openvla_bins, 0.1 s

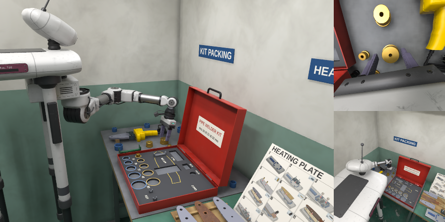R -16 160 1586, -23 96 18, -48 -27 84, 64. Base. Camera 676, 1 -95 -30

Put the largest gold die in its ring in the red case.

128 132 129 128 128 128 148 128 128 128
